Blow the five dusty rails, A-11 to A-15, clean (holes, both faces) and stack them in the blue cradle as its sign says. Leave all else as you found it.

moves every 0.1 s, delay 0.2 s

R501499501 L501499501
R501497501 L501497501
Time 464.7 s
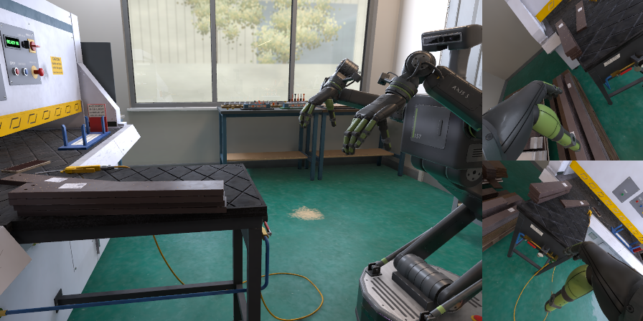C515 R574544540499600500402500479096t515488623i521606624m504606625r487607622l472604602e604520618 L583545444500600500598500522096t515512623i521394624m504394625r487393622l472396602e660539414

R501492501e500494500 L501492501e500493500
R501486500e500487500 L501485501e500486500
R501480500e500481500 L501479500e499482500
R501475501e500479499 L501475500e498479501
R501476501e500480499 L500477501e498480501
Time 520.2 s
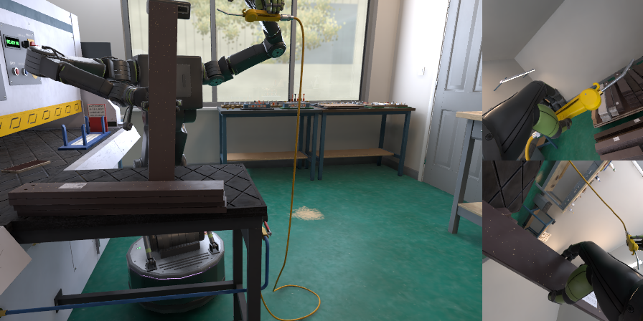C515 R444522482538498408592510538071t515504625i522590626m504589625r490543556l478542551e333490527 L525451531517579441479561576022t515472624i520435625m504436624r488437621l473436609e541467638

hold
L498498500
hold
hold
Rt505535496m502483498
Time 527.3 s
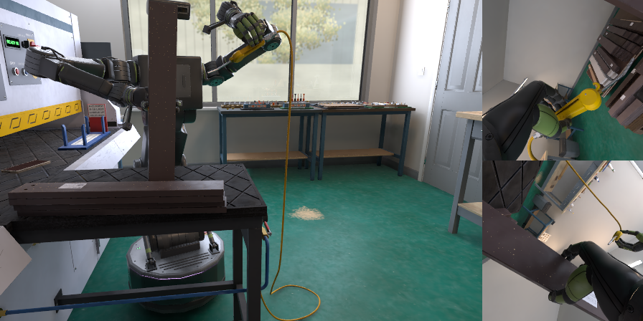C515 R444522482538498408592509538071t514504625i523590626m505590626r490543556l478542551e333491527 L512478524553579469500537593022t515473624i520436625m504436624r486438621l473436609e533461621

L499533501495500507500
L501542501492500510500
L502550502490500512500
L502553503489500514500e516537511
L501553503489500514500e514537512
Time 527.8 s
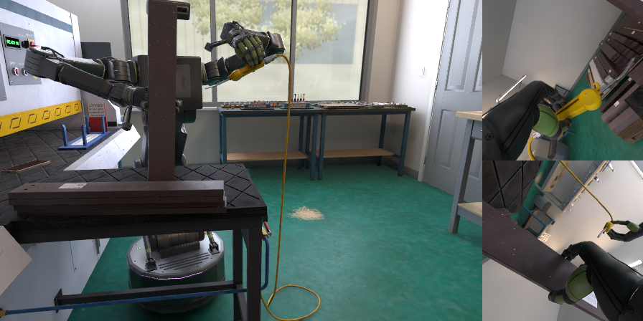C515 R444522482538498408592509538071t514504625i523590626m505590626r490543556l478542551e333491527 L512498523542581460495546588022t514473624i520436625m504436624r486438621l473436609e540474623

Rt503538494i499482499m501481496 L501553503489500514500e512540512
L502553502489500515500e508542510
L502549502490499514500
L501531502494499508500
Rt503537495i500483499m501482497 L499508501497500503500
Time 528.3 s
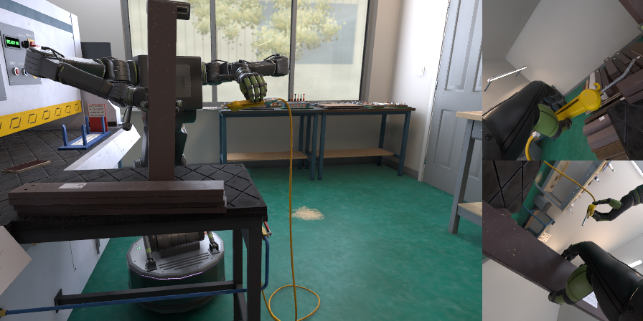C515 R444522482538499408592509538071t514503624i522589626m505589625r490543556l478542551e333491527 L513527524520580444481560578022t514473624i520436625m504436624r486438621l473436609e546495630

Rt503536495i500484499m501483497
Rt503535496i500485499 L499497500
Rt503533496m501484497 Lr501503499
Rt503532497i500486500m501485498
hold
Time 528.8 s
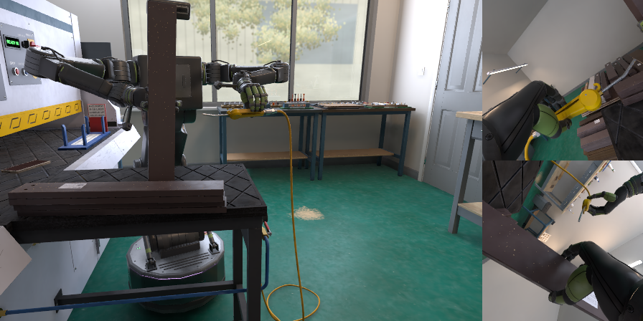C515 R444522482538499408592509538071t514503624i522589626m505589625r490543556l478542551e333491527 L513529524518579442480561577022t514473624i520436625m504436624r486438621l473436609e546497631

Rt503530497i501487499 L500505501499500501500
Rm500486498 L500526501494499507500
L501546502491499512500e500535508
Rt503529498i500488500 L502552503490500514500e498538510
Rt503527498m501487498 L502547502490500512500e496535507
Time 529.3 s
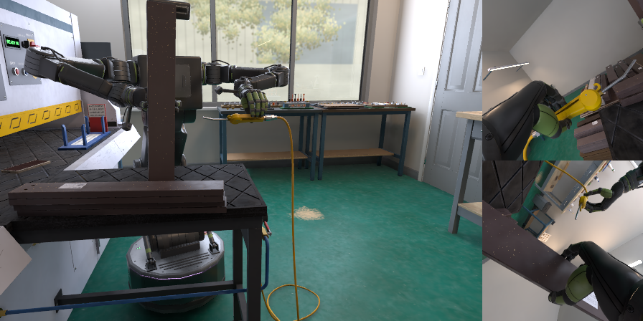C515 R443522482539499408592509538071t513502624i523589625m505589625r490543556l478542551e333491527 L513540523511576436473564572022t514473624i520436625m504436624r487438621l473436609e546506633

Rt503526498i500489500m501488498 L500535502493500509500
Rt503525499m501488499 L498518501495500506500
R498504502i500490500 L499506501
Rt503524499
Rt503525499 L499498500t508472490
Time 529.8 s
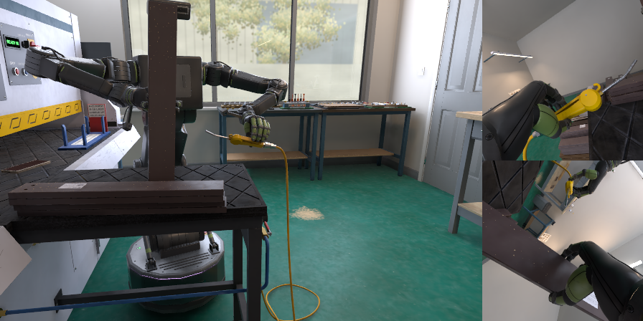C515 R444523482539499408592509538071t513502624i523589625m505589625r490543556l478542551e333491527 L513556524500569428464567565022t514473624i520436625m504436624r487438621l473436609e545518636

Ri500489500
Rt503526499
hold
hold
hold
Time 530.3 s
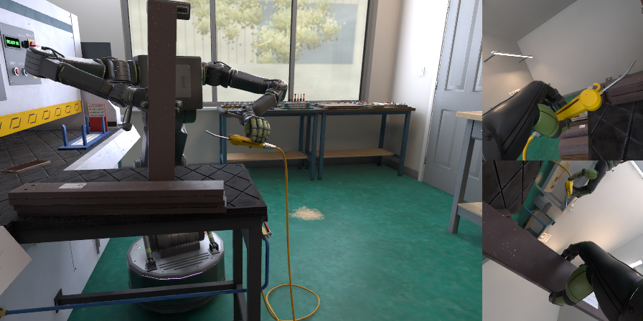C515 R444523482539499408592509538071t513502624i523589625m505589625r490543556l478542551e333491527 L513556524500569428464568565022t514473624i520436625m504436624r487438621l473436609e545518635

Rt503527498i500488500m501487498
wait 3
L499500500500500500500
L499502500
Rt504525499i500489500m500488498 L500505499
L500507498500500499500
L500509498500501499500
Ri500490500m501488499 L499508498501501499500
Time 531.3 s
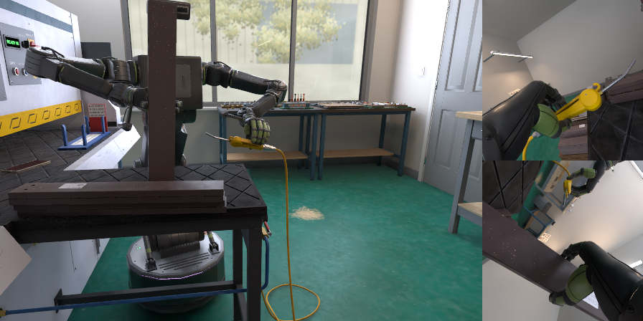C515 R444523482539499408592509538071t513502624i523589625m505589625r490543556l478542551e333491527 L513559523500569428465568565022t514473624i520436625m504436624r487438621l473436609e544519635

L500505498502500498500
L500502499502500497500
L500499500503500496500
L500497501504501495500
L501495500504501494500
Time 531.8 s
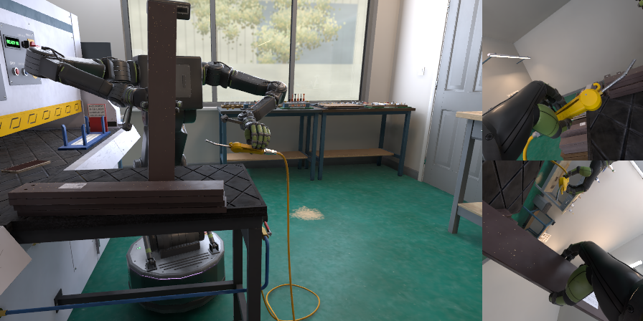C515 R444523482539499408592509538071t513502624i523589625m506589625r490543556l478542551e333491527 L514562522503572431469567568022t515473624i520436625m504436624r487438621l473436609e544520633

L501495500504500495500
L500495500504500495500
L500496501504500495500
L501495501504500495500
L501495501504500495500
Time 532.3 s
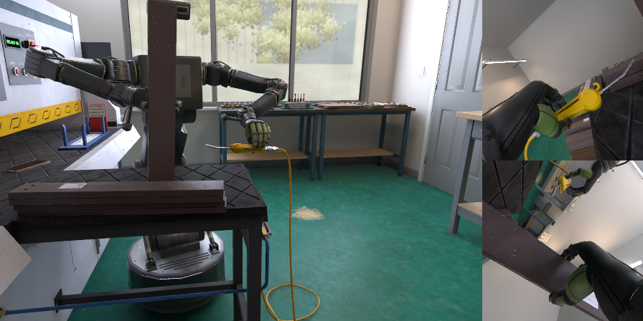C515 R444523482539499408592509538071t513502624i523589625m506589625r490543556l478542551e333491527 L515561522510576436477564573022t515473624i520436625m504436624r487438621l473436609e545516632

L501495500503500494500e501490494
L501496500504500495500
L500496500504500495500
L500496501504500495500
L500496500504500495500
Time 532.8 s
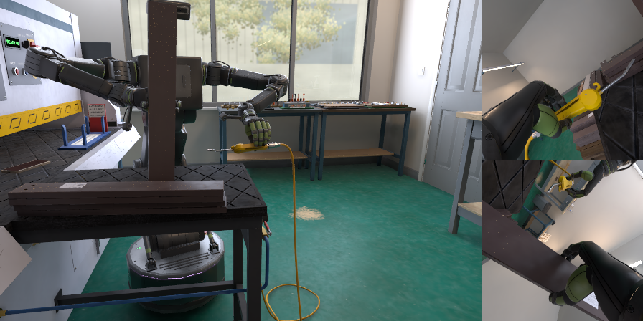C515 R444523482539499408592509538071t513502624i523589625m506589625r490543556l478542551e333491527 L516559522518579442483561578022t515473624i520436625m504436624r487438621l473436609e545511630

L499496499504500495500
L496497499503500495500
L494498498503499495500
L494498498504499495500
L494498497504499495500
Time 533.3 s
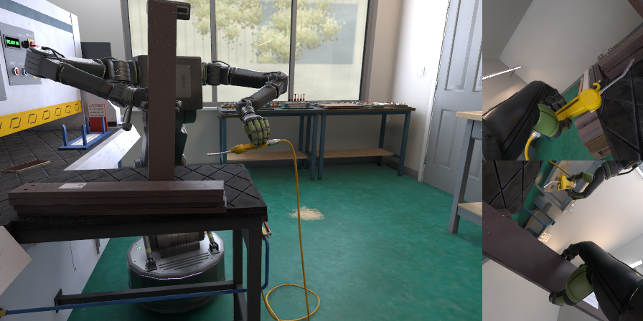C515 R444523482539499408592509538071t513502624i523589625m506589625r490543556l478542551e333491527 L516559522525581447489556582022t515473624i520436625m504436624r487438621l473436609e545509626

L494499497503500495500
L495498498503499495500
L494498498503499496500
L493498498504499496500
L494499497504499495500
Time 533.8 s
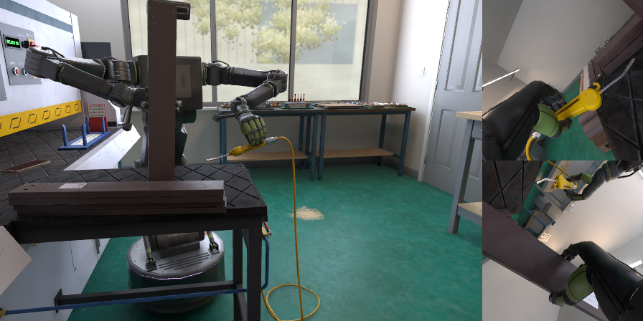C515 R444523482539499408592509538071t513502624i523589625m506589625r490543556l478542551e333491527 L513558521533582453493552585022t515473624i520436625m504436624r487438621l473436609e543507620

L494499497503500495500
L494499498503500495500
L494498498503499495500m499503499r501503499e496493488
L494498498504499496500
L494498497504499496500
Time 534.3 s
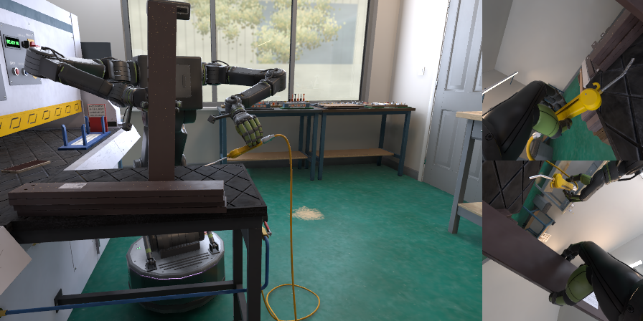C515 R444523482539499408592509538071t513502624i523589625m506589625r490543556l478542551e333491527 L510559519541581459497546589022t515473624i520436625m504436624r487438621l473436609e541505614

L494499497503500495500
L494499497503500495500
L495498496503500496500
L497496491502502496500
L502494480500507496500
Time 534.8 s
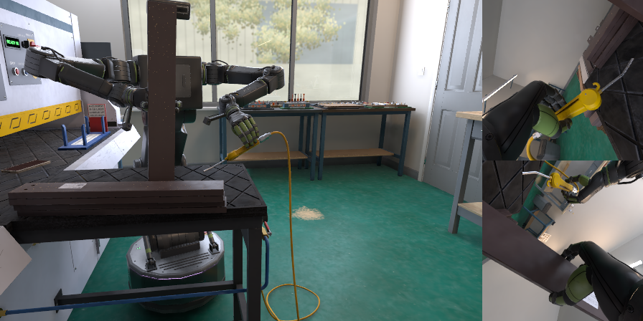C515 R444523482539499408592509538071t513502624i523589625m506589625r490543556l478542551e333491527 L508558518548580465500540592022t515473624i520436625m503436624r487438621l473436609e538503608

L507493468499512497500e498494496
L511491460497516498500e498492496
L513490456496518499500e497494495
L514489455496519499500e494496490
Re499501500 L514488455496519499500e491500486
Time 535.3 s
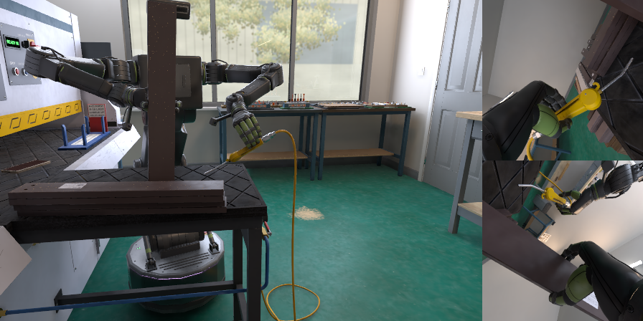C515 R444523482539499408592509538071t513502624i523589625m506589625r490543556l478542551e333491527 L512555499543577453524541588022t515473624i520436625m503436624r487438621l473436609e536500604

L514489456496519499500
L512489459496517499500
L509492469497513499500
L505495481498508499500
L502497492498504500500
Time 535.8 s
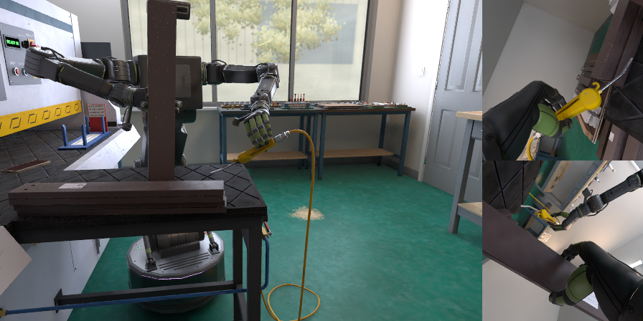C515 R444523482539499408592509538071t513502624i523589625m506589625r490543556l478542551e333491527 L518550476528573438551544574022t515473624i520436625m503436624r487438621l473436609e529501595

hold
hold
hold
hold
hold
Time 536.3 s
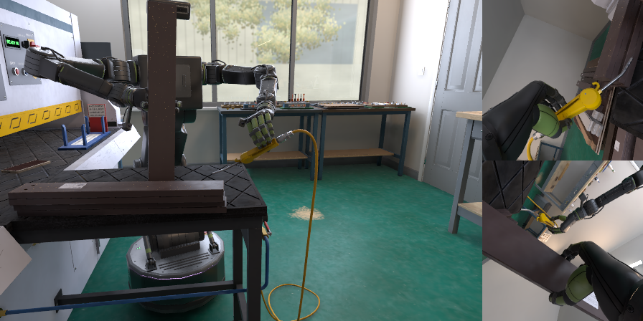C515 R444523482539499408592509538071t513502624i523589625m506589625r490543556l478542551e333491527 L519550474525572435554545571022t515473624i520436625m503436624r487438621l473436609e528503594

L499498501
Lt505472490
hold
hold
hold
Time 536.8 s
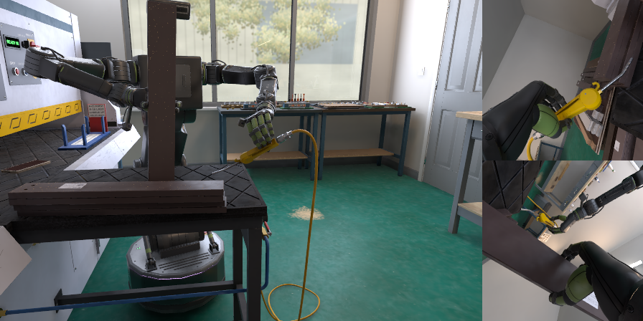C515 R444523482539499408592509538071t513502624i523589625m506589625r490543556l478542551e333491527 L519550474525572435553545571022t515473624i520436625m503436624r487438621l473436609e528503594

hold
Rt505525499i501489500m499488498
hold
hold
L500497501
L500494501
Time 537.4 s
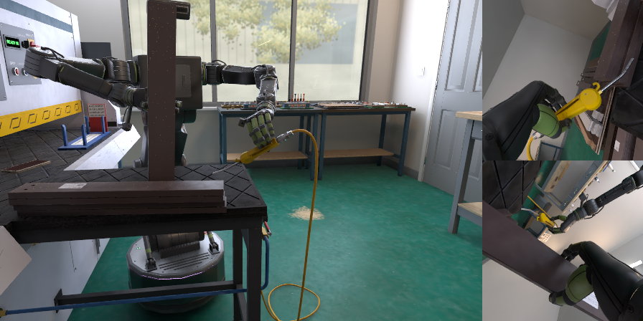C515 R444523482539499408592509538071t513502624i523589625m505588625r490543556l478542551e333491527 L519550474525572435553545571022t515473624i520436625m503436624r487438621l473436609e528503594

L500490502
L500488503499500501500
L501486504
L501486504499500501500
L501486503498500501500
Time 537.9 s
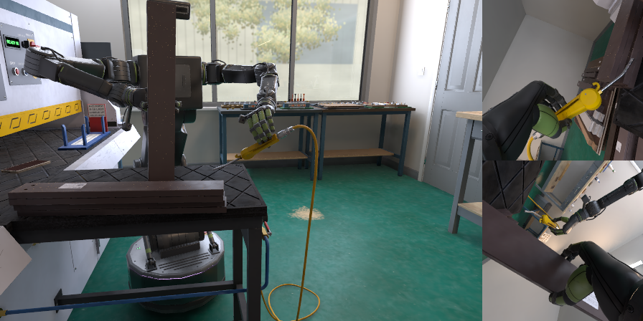C515 R444523482539499408592510538071t513502624i524589625m505588625r490543556l478542551e333491527 L519545475525572435553546571022t515473624i520436625m503436624r487438621l473436609e529500595

L502485503
L501485503499500501500
L501485503499500502500
L501486504
L501486504498500501500
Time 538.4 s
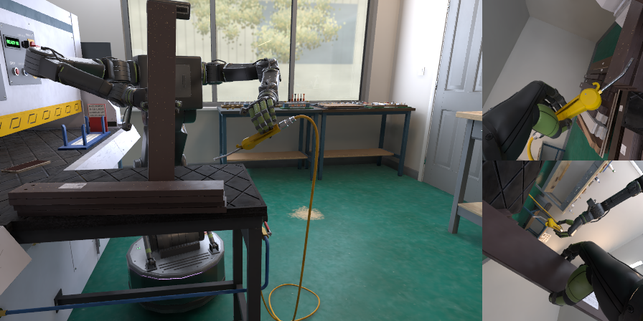C515 R444523482539499408592510538071t513502624i524589625m505588625r490543556l478542551e333491527 L520538476523571433553549570022t515473624i520436625m503436624r487438621l473436609e530496597

L501486504
L502485503499499501500
L501484503499500501500
L500486503499500501500
L501486503498500501500
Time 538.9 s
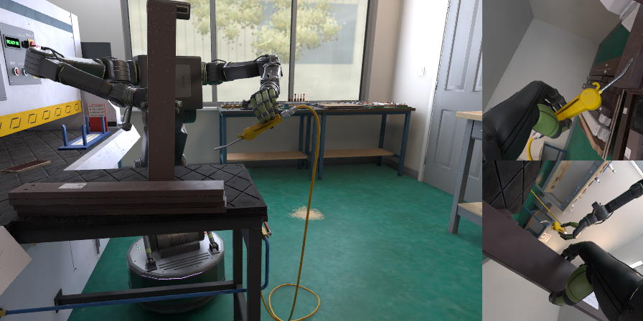C515 R444523482539499408592510538071t513502624i524589625m505588625r490543556l478542551e333491527 L521531477522570432552551569022t515473624i520436625m503436624r487438621l473436609e532491599

L502486503
L502485504499500501500
L501484503499500502500
L501486503499500502500
L501486503498500502500
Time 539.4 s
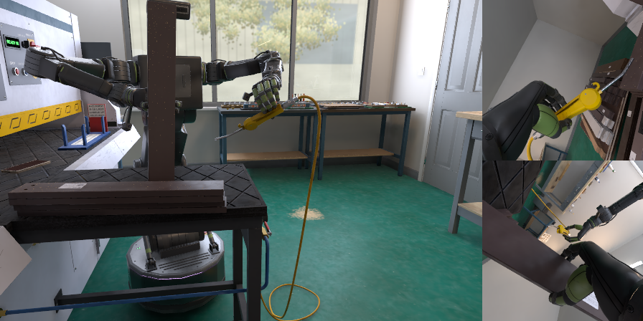C515 R444523482539499408592510538071t513502624i524589625m505588625r490543556l478542551e333491527 L522524478520569430551553567022t515473624i520436625m503436624r487438621l473436609e533488601

L501486503
L502486502499500501500
L502486502499500502500
L502486503499500502500
Ri499490500m501489499 L502485503498500501500
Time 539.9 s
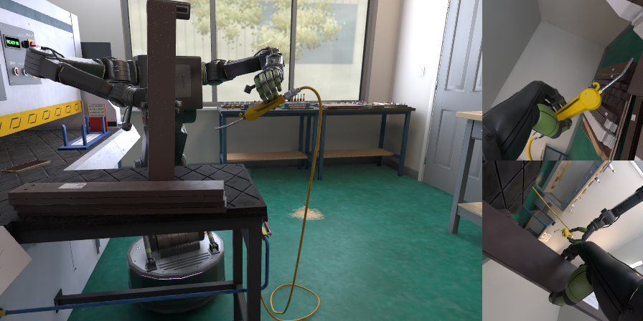C515 R444523482539499408592510538071t513502624i524589625m505588625r490543556l478542551e333491527 L523517479518568429550556566022t515473624i520436625m503436624r487438621l473436609e533484603

L502486503498500501500
L502487503499500502500
L502486502499500502500
L502485502499499502500
L501486503499500502500
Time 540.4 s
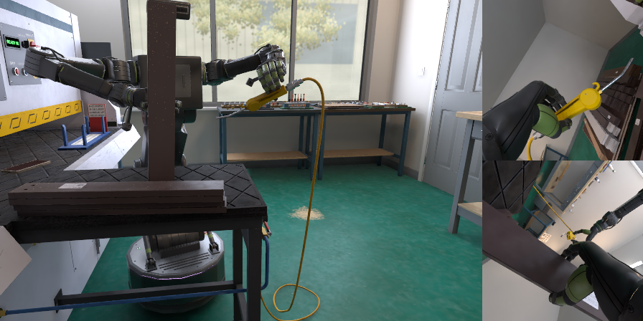C515 R444523482539499408592510538071t513502624i523589625m505589625r490543556l478542551e333491527 L525510480516566427548559564022t515473624i520436625m503436624r487438621l473436609e534481605

L501486503498500502500
L502486502
L502486502499500501500
L502486503499500502500
L501486503498500502500
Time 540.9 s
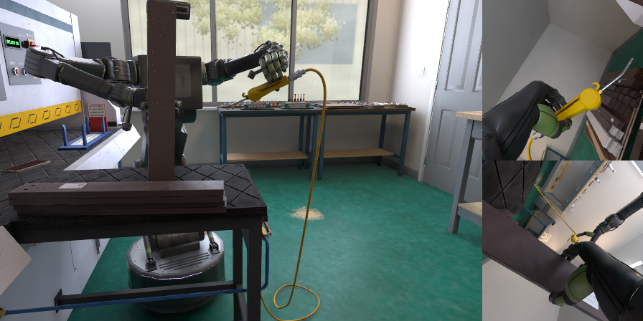C515 R444523482539499408592510538071t513502624i523589625m505589625r490543556l478542551e333491527 L526503481514565426547562563022t515473624i520436625m503436624r487438621l473436609e534478606

L502487503
L501490502499500501500
L500493501
L499496501
hold
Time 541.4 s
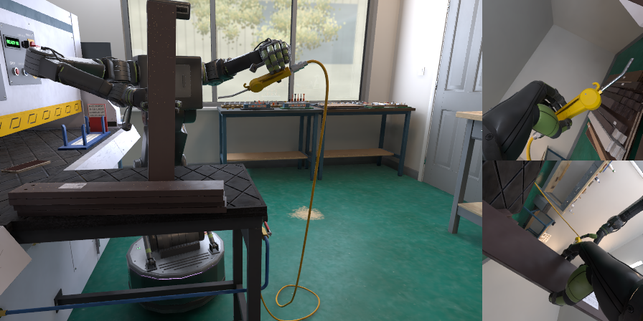C515 R444523482539499408592510538071t513502624i523589625m505589625r490543556l478542551e333491527 L527498482512564424545564562022t515473624i520436625m503436624r487438621l473436609e534476607

hold
hold
L500497501t505472490m501503499r500502500
L500495501500500501500
L500492501499500502500
L500489502
